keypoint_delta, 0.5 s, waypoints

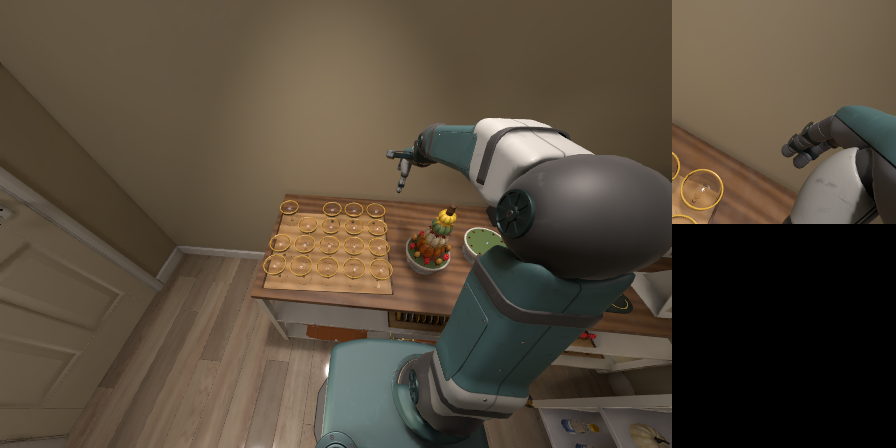R 210 464 578, -11 99 6, 24 -3 97, 92, tips 15 -7 124, 21 100 125, 4 100 126. Base. Camera 858, 0 77 64, 100 0 0

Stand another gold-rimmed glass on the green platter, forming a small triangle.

R316525570500496490456499496t500500500m500501500
